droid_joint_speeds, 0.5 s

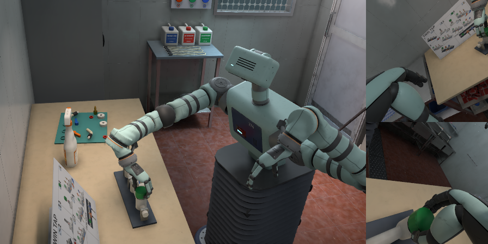R joints 98 15 -41 35 129 -111 -39, 623 35 104, -1 0 -100, -37 93 0, 36, tips 13 15 104, 20 64 105, 6 63 105. L joints -10 101 71 120 137 -113 76, 406 365 329, -1 0 -100, -100 0 1, 81, tips 13 10 103, 18 -89 104, 3 -90 105. Torso joints 128. Base. Camera 1065 922 973, -48 -72 -50, -86 51 8

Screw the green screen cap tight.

[-0.31, 0.48, -0.27, 1.27, -0.92, 0.99, 1.64, 0.75, 0.001, 0.008, -0.003, 0.000, -0.004, -0.001, -0.001, -0.006, -0.001, 0.00, 0.00, 0.00, 0.00, 0.00, 0.00, 0.00, 0.00, 0.000, 0.000, 0.000, 0.000, 0.000, 0.000, 0.000, 0.000, 0.000, 0.000, 0.000, 0.000, 0.000]
